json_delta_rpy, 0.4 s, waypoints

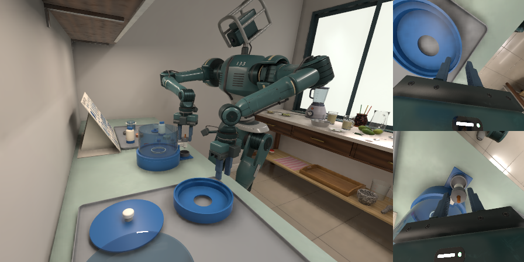R 411 7 104, 0 0 -100, -59 80 0, 42. L 476 341 85, 0 0 -100, -100 -8 0, 36. Base. Camera 920 743 407, -59 -75 -28, -79 60 6

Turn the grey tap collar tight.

{"right": {"position": {"x": 0.1, "y": 0.0, "z": 0.2}, "grip": 0.02}}
